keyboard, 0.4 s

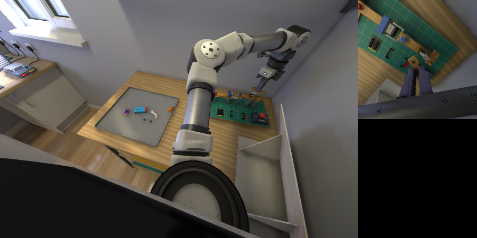R 403 397 477, 0 100 0, 82 1 57, 9. Base. Head 18 54. Camera 571, 0 81 59, 100 0 0

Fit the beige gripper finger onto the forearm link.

> d47 f34 s6 q18 x9
